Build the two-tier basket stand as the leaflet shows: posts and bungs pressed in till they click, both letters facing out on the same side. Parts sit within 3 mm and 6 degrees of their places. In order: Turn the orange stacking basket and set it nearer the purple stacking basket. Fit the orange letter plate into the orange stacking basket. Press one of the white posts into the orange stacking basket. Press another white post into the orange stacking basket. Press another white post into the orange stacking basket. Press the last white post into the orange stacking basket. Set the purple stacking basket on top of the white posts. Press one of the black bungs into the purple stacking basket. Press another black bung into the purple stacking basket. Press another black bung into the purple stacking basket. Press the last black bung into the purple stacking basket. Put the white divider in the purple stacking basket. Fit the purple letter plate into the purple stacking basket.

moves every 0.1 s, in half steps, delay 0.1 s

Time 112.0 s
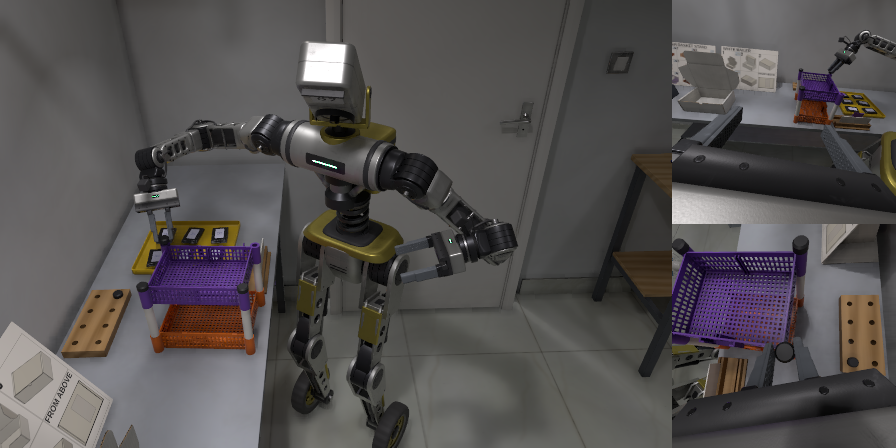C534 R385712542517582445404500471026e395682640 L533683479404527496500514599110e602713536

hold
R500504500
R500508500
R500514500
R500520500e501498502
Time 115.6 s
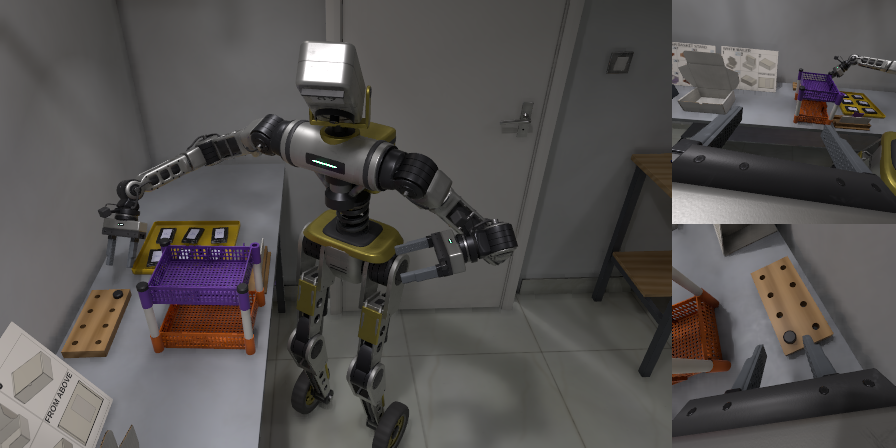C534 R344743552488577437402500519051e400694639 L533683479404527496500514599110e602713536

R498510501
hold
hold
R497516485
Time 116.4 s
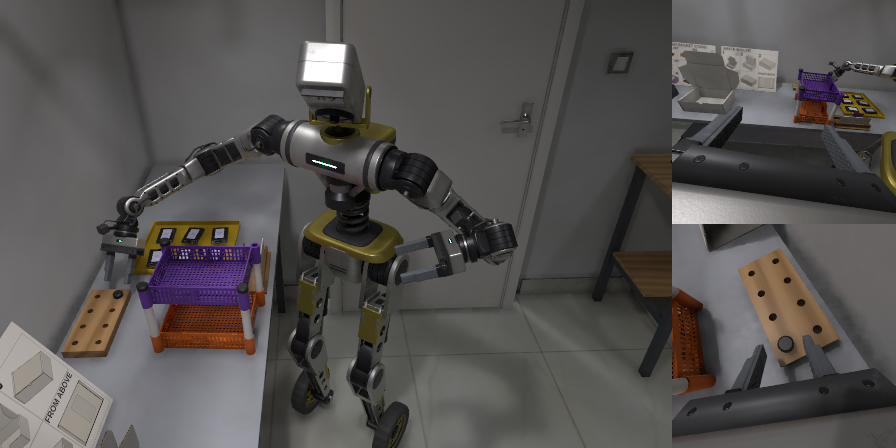C534 R342754546486577438403500522051e399700633 L532683479404527496500514599110e602713536

R496542481
R500526493
hold
R500500500
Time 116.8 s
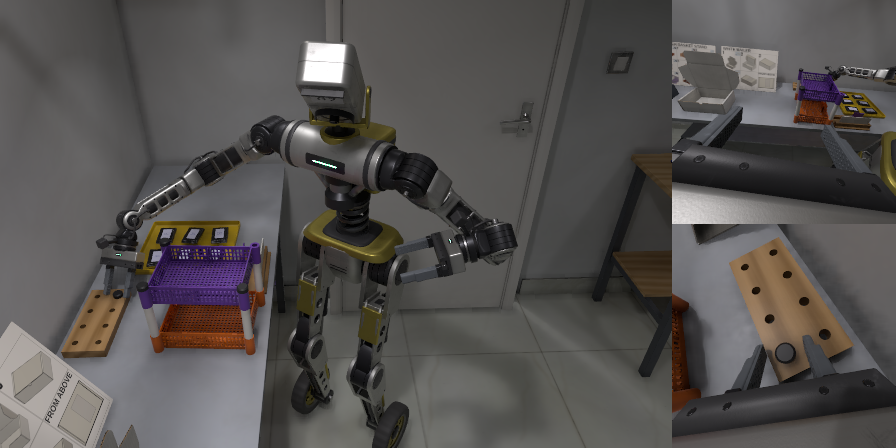C534 R342761542486577438403500522051e400705626 L532683479404527496500514599110e602713536

R500498500500500500460
R500500500500500500460
R500500500500500500469
hold
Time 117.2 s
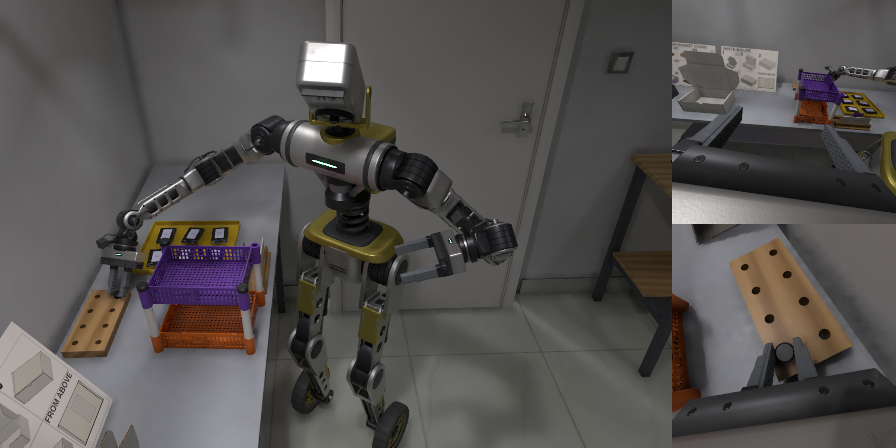C534 R342761542486577438403500522026e400705627 L533683479404527496500514599110e602713536

hold
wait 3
R500482500
R498462501
R500444503
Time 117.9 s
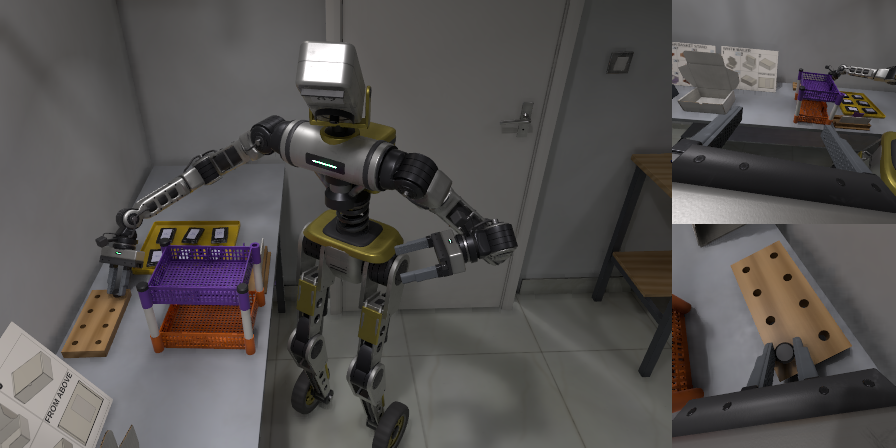C534 R341758542485577438403500523026e399704627 L532683479404527496500514599110e602713536

R500436500
R502442499
R502456499
R500476500
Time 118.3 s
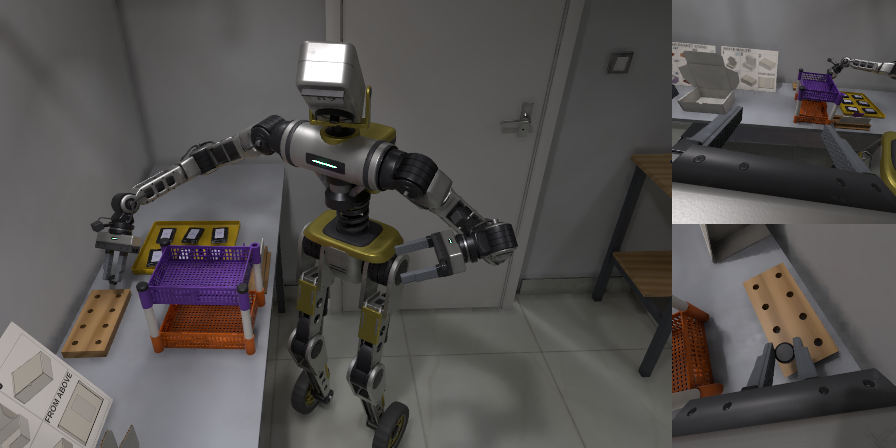C534 R342746542486577438403500523026e397698631 L533683479404527496500514599110e602713536

hold
hold
hold
B496500493
B489500480
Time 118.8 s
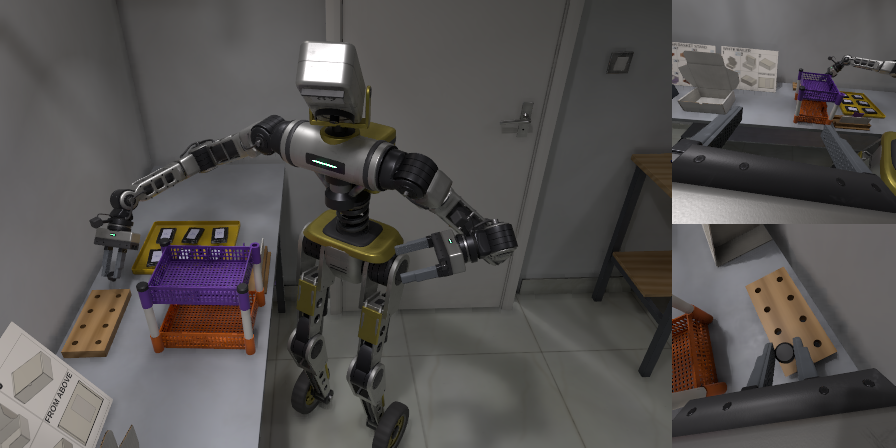C534 R341744543486577438403500523026e396696631 L532683479404527496500514599110e602713536

B482501466
R501498504 L500500503 B475501454
B469501443
R500500503498500501500 B465502435
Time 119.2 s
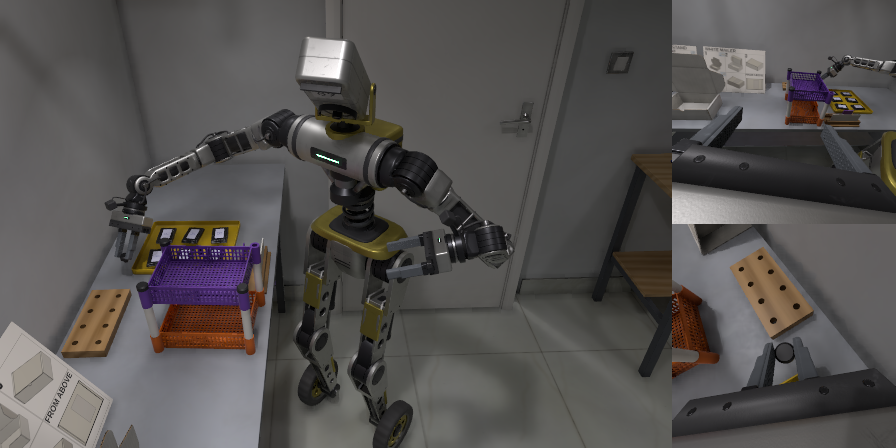C534 R344744569478577440406500534026e406696648 L526684484404527507511514598110e601713533

L500498503 B463503430
R501500502 B462503428
B462502429
B464502433
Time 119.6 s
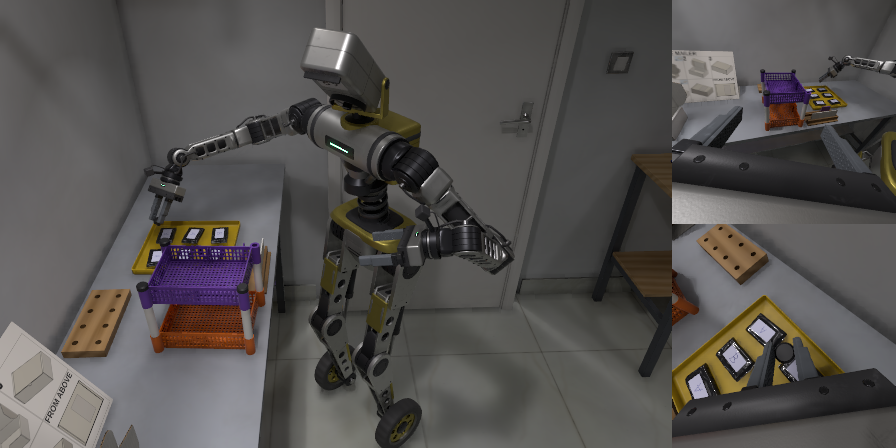C534 R356744618466576445415500553026e433696680 L515683495408527528532514594110e600713527

B467502439
B472502448
R499500496 L500500497 B479501459
B486500472
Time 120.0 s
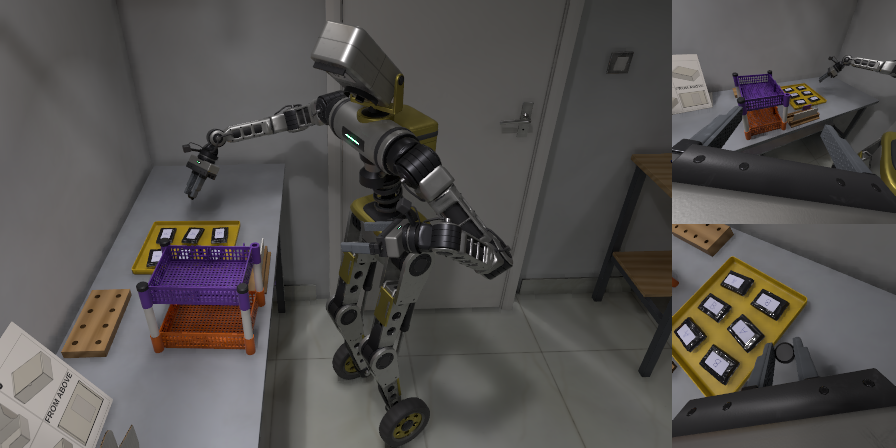C534 R374744655456576452426500567026e463696704 L509683506414527543548514586110e597713522

B493500486
R498500497 L502502499
hold
hold
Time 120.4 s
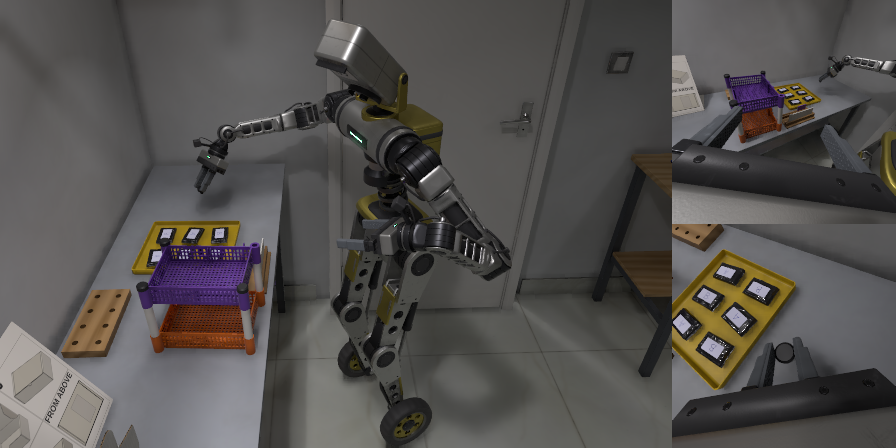C534 R378744662455576454429500570026e472696710 L508683508416527547551514585110e596713521

hold
hold
hold
R513492478500496500500
R530482453500492500500
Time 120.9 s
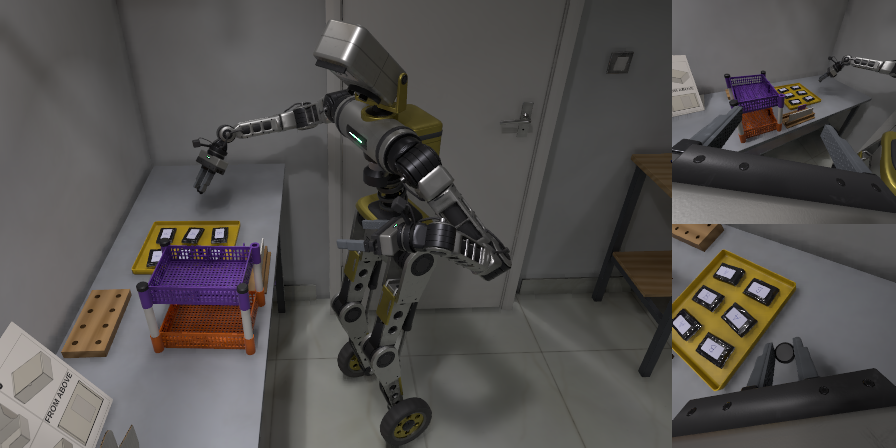C534 R378744662455576454429500570026e471696709 L508683508416527547551514585110e596713521

R545474433500490500500
R554470421500488500500
R556468417500488500500
R557470416499488498500
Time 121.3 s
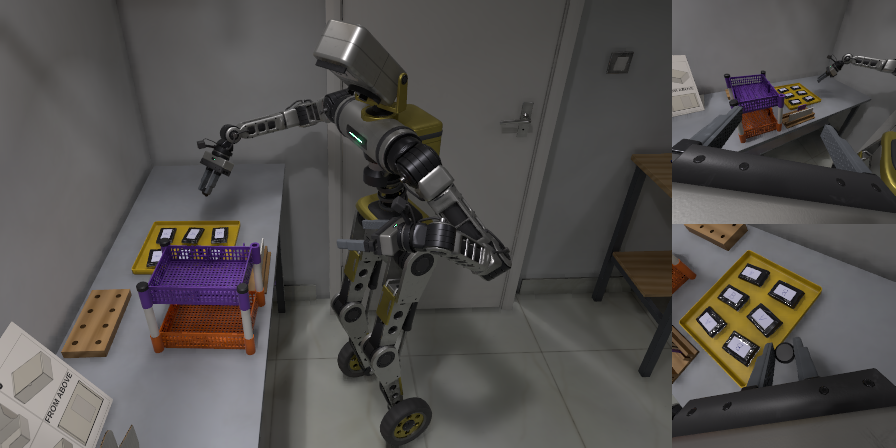C534 R387739648458576451424499565026e472694711 L508683508416527547551514585110e596713521

R556468414499486498500
R556468414500486500500e485514483
R555468415500486500500
R556468417500486500500
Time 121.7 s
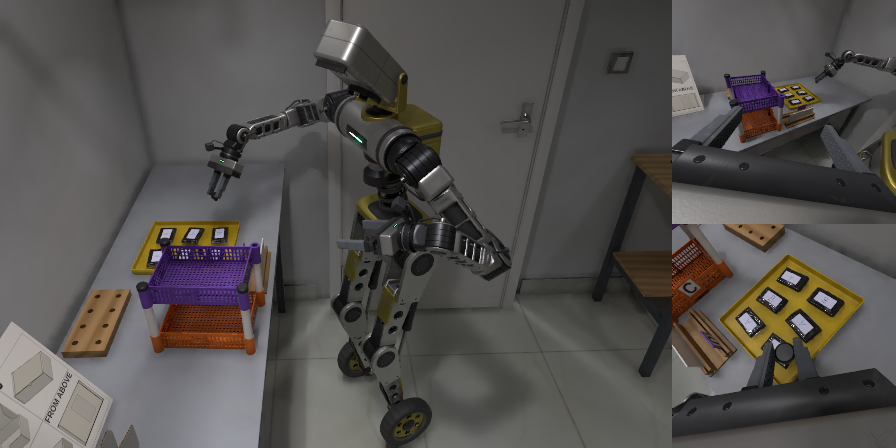C534 R399732630463577447418499557026e470694710 L508683508416527547551514585110e596713521

R557468416500488500500
R556468414499488498500
R556468414499486498500
R556468414500486500500
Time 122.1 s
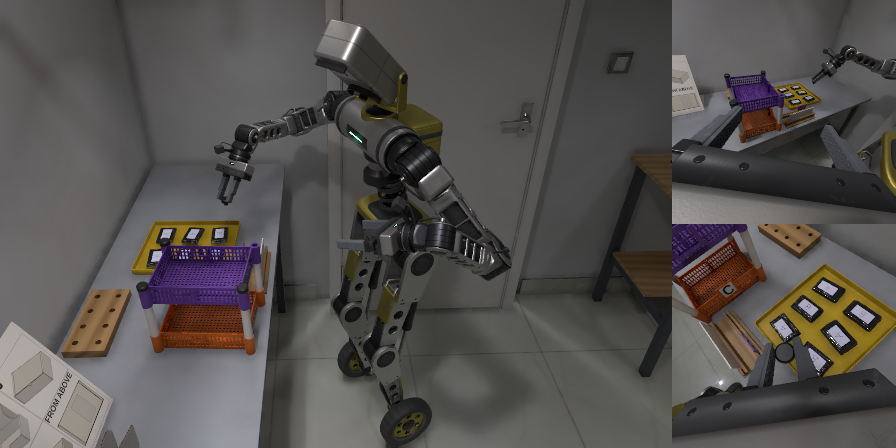C534 R412725611468577444413500549026e464700702 L508683508416527547551514585110e596713521

R557468416500486500500
R556468417499488498500
R556470417499488498500
R557468416500486500500
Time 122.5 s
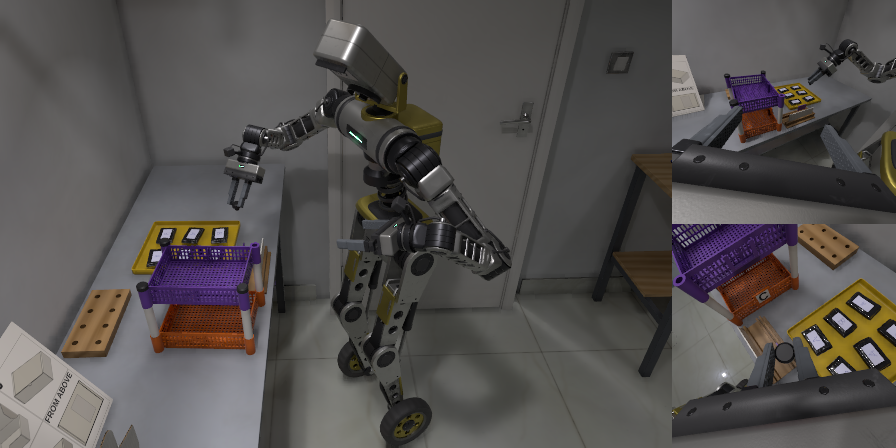C534 R424718592474577441408500540026e456707687 L508683508416527547551514585110e597713521

R557468416500486500500
R556468417500486500500
R556468417499488498500e478506395
R554468418499488498500
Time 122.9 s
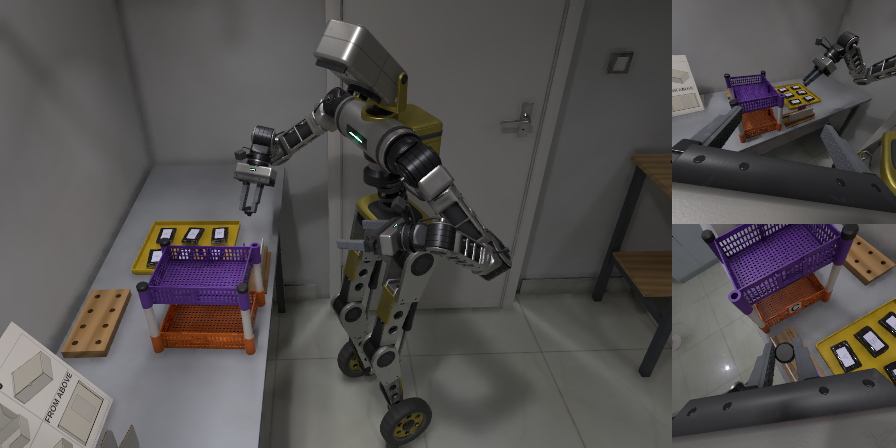C534 R437711574480577439405500530026e448710666 L508683508416527547551514585110e597713521

R548474430500488500500
R535480447498492501500
R519488471
R506496491500498500500
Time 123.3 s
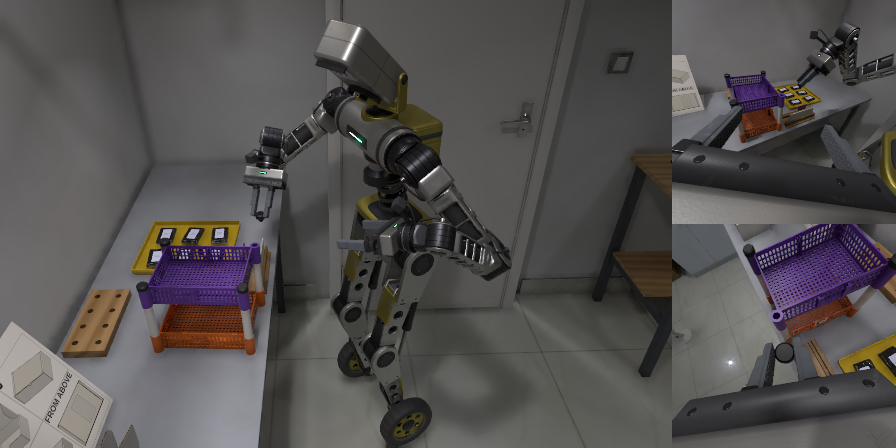C534 R447705558485577438403500523026e445709647 L508683508416527547551514585110e596713521

hold
hold
R496504481
R491510460
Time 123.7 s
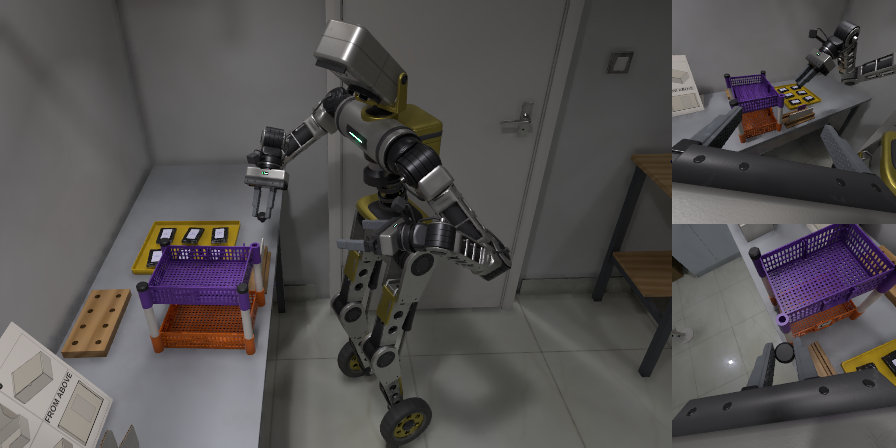C534 R448704557486577437402500522026e445708646 L508683508416527547551514585110e596713521

R486514443
R486514436
R488518442
R491524457
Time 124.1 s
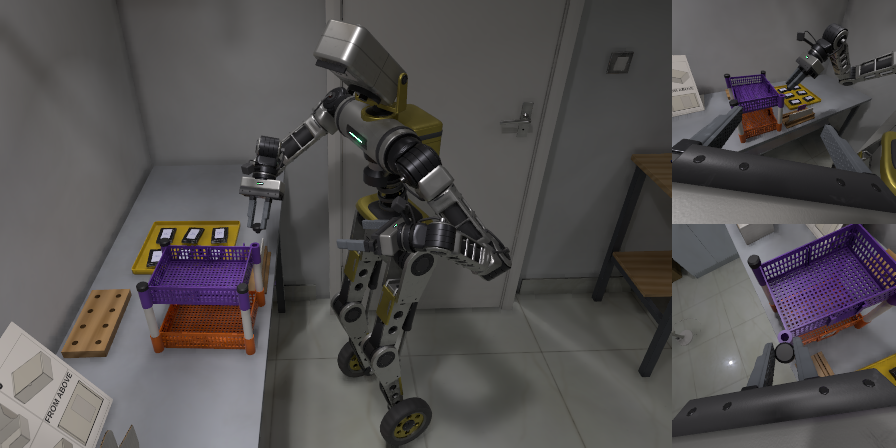C534 R446707546486577438402500522026e445707638 L508683508416527547551514585110e596713521

R493526478
R498524494
R500514500
hold
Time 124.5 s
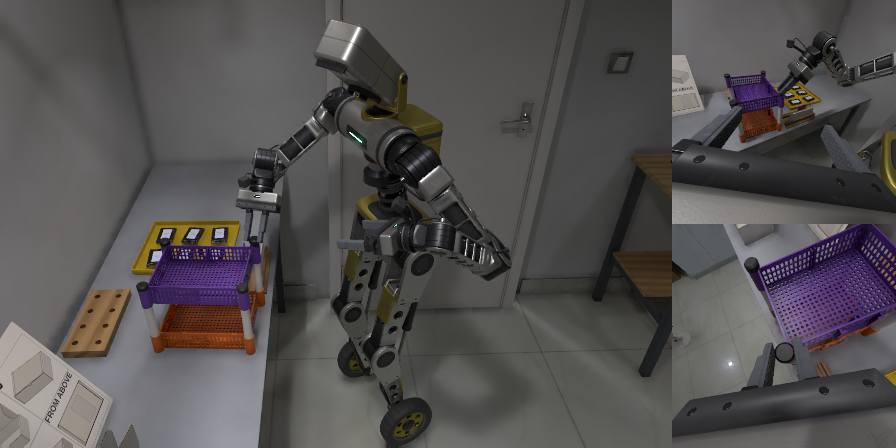C534 R444712540486577437402500522026e446708635 L508683508416527547551514585110e596713521

hold
hold
R500508500
R500514500
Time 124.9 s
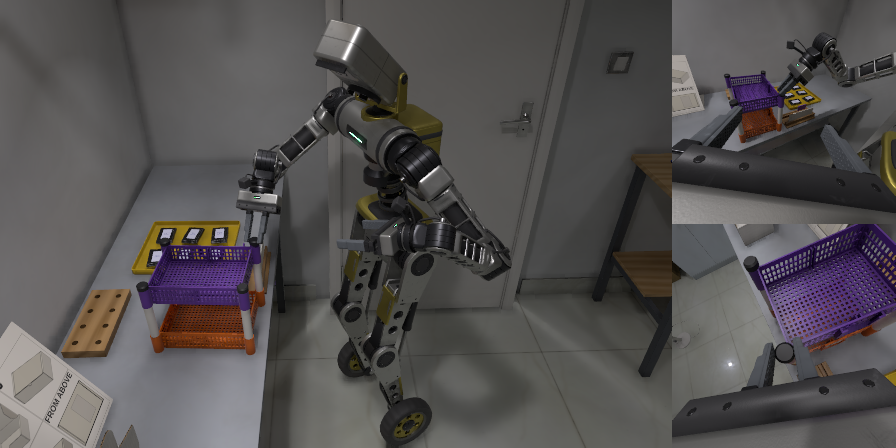C534 R444713540486576437402500522026e447709635 L508684508416527547551514585110e596713521

R500520500
R500526500
R500524500
R500518500
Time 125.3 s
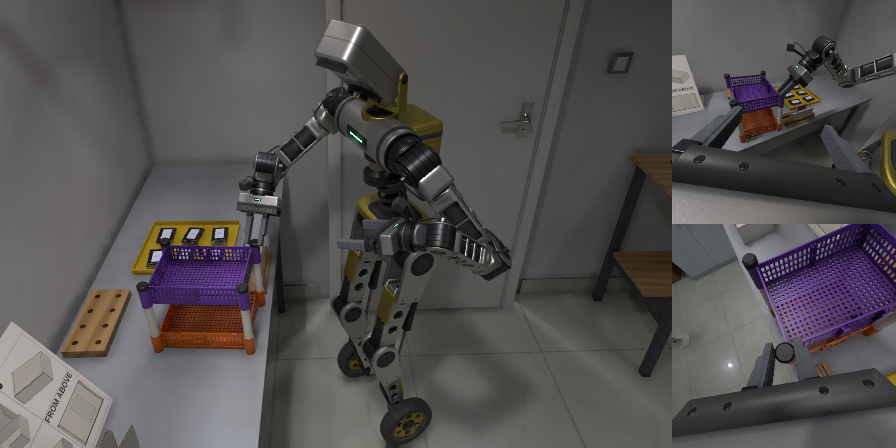C534 R444715540485576436402500522026e447710637 L508683509416527547551514585110e596713521

R500504500
R500490500
R500488500
hold
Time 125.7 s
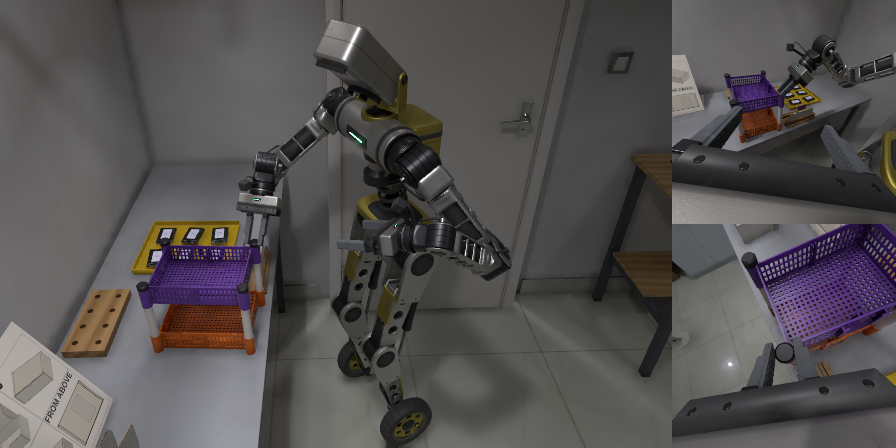C534 R444714540486577438402500522026e447709636 L508684508416527547551514585110e596713521

hold
hold
R501502502
R501508502500500500522
hold
